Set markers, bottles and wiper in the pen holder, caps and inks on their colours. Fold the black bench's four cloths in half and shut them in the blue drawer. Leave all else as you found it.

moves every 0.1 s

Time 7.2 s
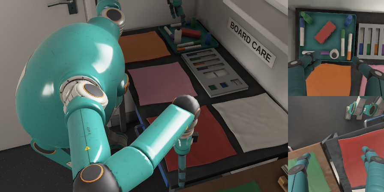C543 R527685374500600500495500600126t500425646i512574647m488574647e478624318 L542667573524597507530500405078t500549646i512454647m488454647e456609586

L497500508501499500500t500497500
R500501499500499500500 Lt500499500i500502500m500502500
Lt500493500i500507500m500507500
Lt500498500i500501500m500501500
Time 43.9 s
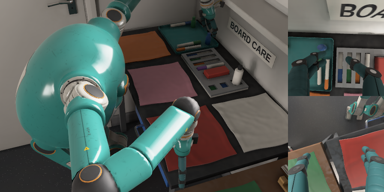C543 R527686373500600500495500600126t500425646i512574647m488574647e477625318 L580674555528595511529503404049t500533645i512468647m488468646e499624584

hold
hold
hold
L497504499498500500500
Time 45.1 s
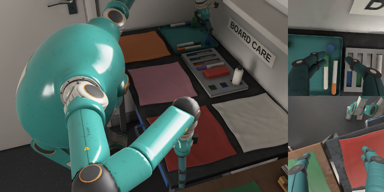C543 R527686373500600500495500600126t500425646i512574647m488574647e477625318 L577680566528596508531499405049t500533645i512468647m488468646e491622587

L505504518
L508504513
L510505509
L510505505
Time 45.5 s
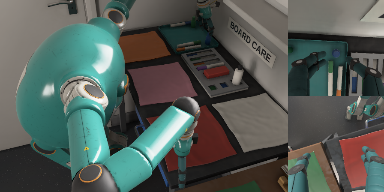C543 R527686373500600500495500600126t500425646i512574647m488574647e477625318 L581682571528596508531499405049t500533645i512468647m488468646e492623587

L508503503
L504501501
hold
hold
hold
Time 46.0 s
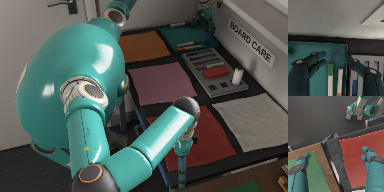C543 R527686373500600500495500600126t500425646i512574647m488574647e477625318 L582682571528596509531499405049t500533645i512468647m488468646e493624586

L500503500
L500507500
L501511500t500496500i500503500m500503500
L501513500t500498500m500502500
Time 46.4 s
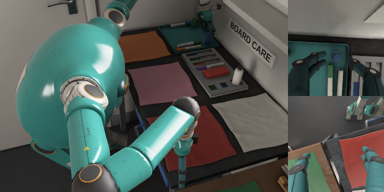C543 R527686373500600500495500600126t500425646i512574647m488574647e477625318 L582686571528595509531499405046t500532645i512469647m488469646e494625586

L500513500501500499500t500496500m500503500
L500513500t500499500i500502500
L501511501t500496499i500503499m500503499
L501510500t500499500i500501500m500501500
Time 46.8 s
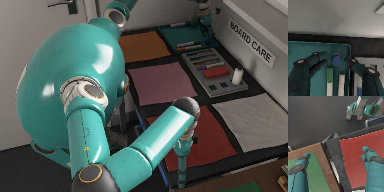C543 R527686373500600500495500600126t500425646i512574647m488574647e477625318 L583691572529595509531500405040t500529645i512472646m488472646e494626587

L500508500t500500501
L500506500t500501501
Lt500501500
hold
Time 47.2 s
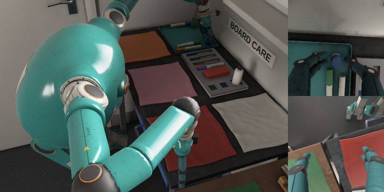C543 R527686373500600500495500600126t500425646i512574647m488574647e477625318 L583693572529595509531500405041t500530645i512471647m488472646e494627587

L500500500
hold
Lt500496500i500504500m500504500
Lt500495500i500505500m500505500
Lt500495500i500505500
Lt500495500i500505500m500505500
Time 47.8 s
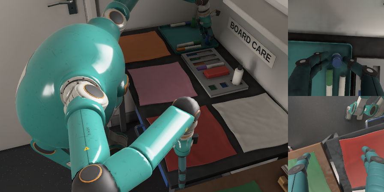C543 R527686373500600500495500600126t500425646i512574647m488574647e477625318 L583693572529595509531500405032t500525645i512476647m488476646e494627587

Lt500495500i500505500m500505500
Lt500495500i500505500
Lt500495500i500505500m500505500
Lt500495500i500505500m500505500
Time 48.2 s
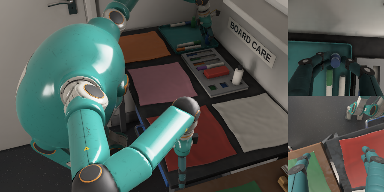C543 R527686373500600500495500600126t500425646i512574647m488574647e477625318 L583693572529595509531500405023t500520646i512481647m488480647e494627587

Lt500501500i500505500m500499500
Lt500498500i500501500m500501500
Lt500494498i500503499m500504499
Lt500489496i500505498m500508498
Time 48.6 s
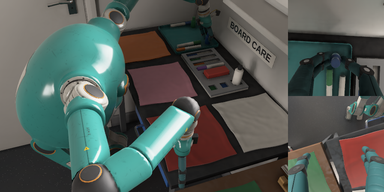C543 R527686373500600500495500600126t500425646i512574647m488574647e477625318 L583693572529595509531500405021t500519646i512482647m488481647e494627587

Lt500491497m500506498
Lt500491497i500506498m500507498
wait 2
L499496499
L498490499
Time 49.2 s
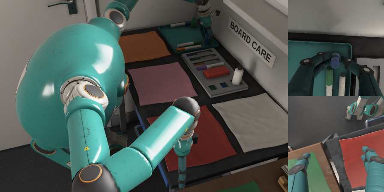C543 R527686373500600500495500600126t500425646i512574647m488574647e477625318 L582693572529595509531500405020t500518645i512483647m488481647e494626587

L497485498
L495484496
L490485490
L486487484
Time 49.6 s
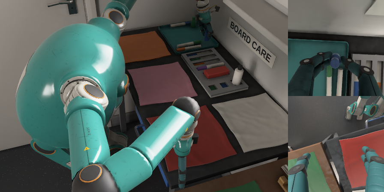C543 R527686373500600500495500600126t500425646i512574647m488574647e477625318 L580686569529595509531500405020t500518645i512483647m488481647e492624587

L483490479
L482493477
L482494476
L483494475
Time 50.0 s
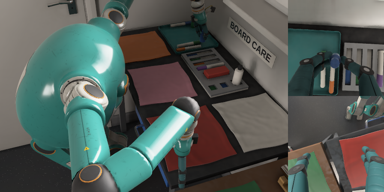C543 R527686373500600500495500600126t500425646i512574647m488574647e477625318 L572682559530595510531500405020t500518645i512483647m488481647e488621587

L486495472
L491497469
L499498466
L506500465e528510491
